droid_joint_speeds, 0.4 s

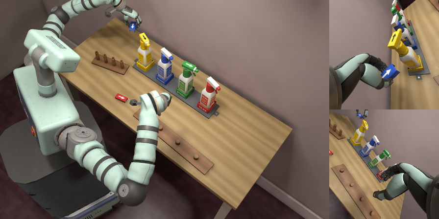R joints 78 101 -31 124 132 -87 48, 429 -257 307, 0 0 -100, 87 50 0, 40, tips 12 13 105, 20 65 106, 6 66 105. L joints 63 70 -22 97 113 -95 29, 571 289 216, 0 0 -100, -81 58 0, 23, tips 13 -22 104, 20 -57 105, 6 -57 105. Torso joints 180. Base. Camera 97 -831 1385, 27 45 -85, 86 -50 0

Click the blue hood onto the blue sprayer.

[0.00, 0.00, 0.00, 0.00, 0.00, 0.00, 0.00, 0.50, 0.000, 0.000, 0.000, 0.000, 0.000, 0.000, 0.000, 0.000, 0.000, 0.87, -0.26, -0.62, 0.01, -0.25, -0.37, 1.36, 0.90, 0.000, 0.000, 0.000, 0.000, 0.000, 0.000, 0.000, 0.000, 0.000, 0.000, 0.000, 0.000, 0.000]
